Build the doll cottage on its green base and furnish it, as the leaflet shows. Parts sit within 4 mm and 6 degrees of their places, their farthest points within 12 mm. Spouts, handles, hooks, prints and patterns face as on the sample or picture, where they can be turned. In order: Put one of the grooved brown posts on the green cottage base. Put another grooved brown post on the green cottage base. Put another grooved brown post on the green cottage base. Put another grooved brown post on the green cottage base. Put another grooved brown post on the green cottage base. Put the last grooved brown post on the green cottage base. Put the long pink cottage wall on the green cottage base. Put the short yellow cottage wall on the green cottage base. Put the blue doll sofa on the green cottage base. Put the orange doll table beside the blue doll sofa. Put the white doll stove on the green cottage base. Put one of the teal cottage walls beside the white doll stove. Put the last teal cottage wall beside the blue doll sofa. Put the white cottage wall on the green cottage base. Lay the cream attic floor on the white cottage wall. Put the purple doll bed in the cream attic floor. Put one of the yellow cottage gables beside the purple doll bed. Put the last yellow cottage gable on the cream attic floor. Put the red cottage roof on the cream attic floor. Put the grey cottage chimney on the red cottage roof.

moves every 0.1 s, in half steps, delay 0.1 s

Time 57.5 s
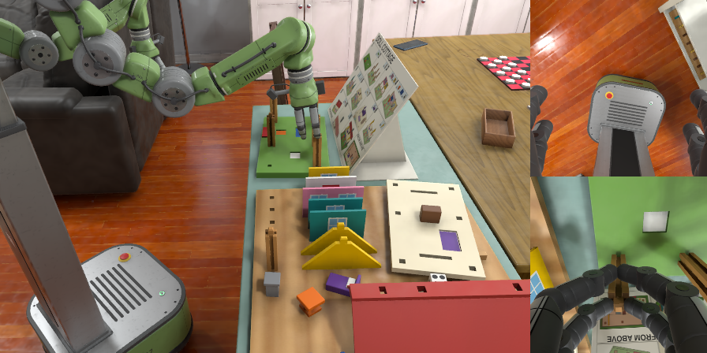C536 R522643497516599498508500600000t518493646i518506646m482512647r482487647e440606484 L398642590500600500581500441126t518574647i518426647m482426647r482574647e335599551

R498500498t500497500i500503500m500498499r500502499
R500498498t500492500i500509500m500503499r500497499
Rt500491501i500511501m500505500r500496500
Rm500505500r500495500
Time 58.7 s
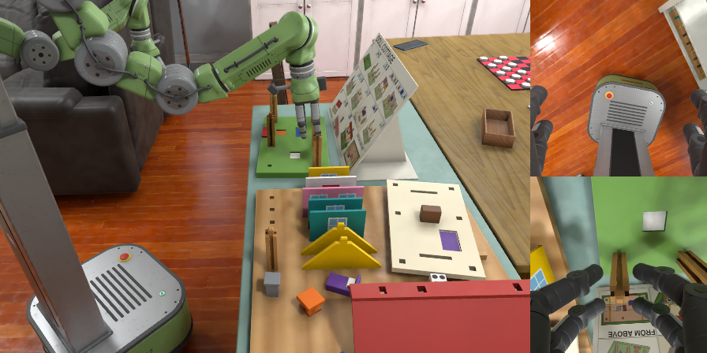C536 R522638496514599499507500600027t518478647i518521647m482521646r482478646e442603484 L399642590500600500581500441126t518574647i518426647m482426647r482574647e335598551

R484478458500480500500
R478490433500468500500
R471496408500456500500
R466498388500448500500
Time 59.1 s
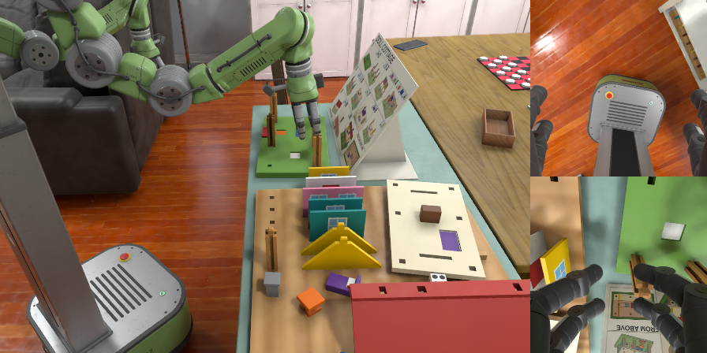C536 R518635482514599502484500599027t518478647i518522647m482522646r482478646e438603478 L398642590500600500581500441126t518574647i518426647m482426647r482574647e335598551

R464498380500442500500
R464498377498440500500
R462500377498440500500
R462500377498440500500
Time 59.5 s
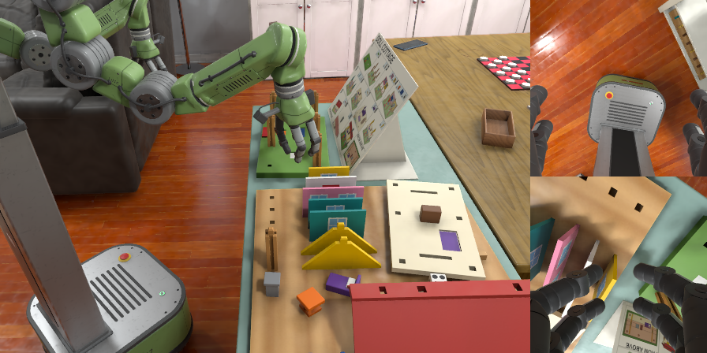C536 R510635455512599508443500582027t518478647i518522647m482522646r482478646e433601468 L398642590500600500581500441126t518574647i518426647m482426647r482574647e335599551

R461498375498440500500
R461498375498438500500
R464498377498438500500
R464498377498440500500
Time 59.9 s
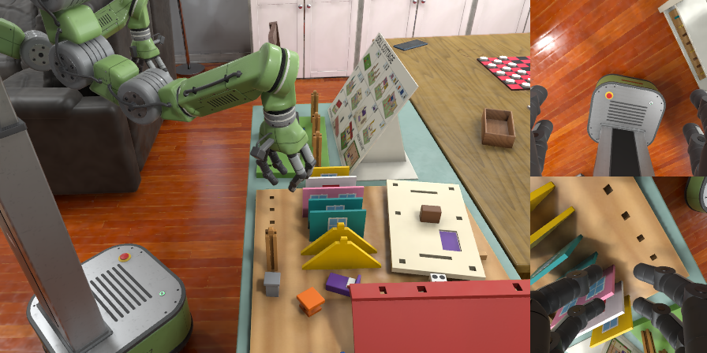C536 R502636428507599513413500549027t518478647i518522647m482522646r482478646e433594456 L398642590500600500581500441126t518574647i518426647m482426647r482574647e335599551

R464496380498442500500
R466498392498448498500e511456447 Le500502500
R472500412498456498500
R479510439498468500500
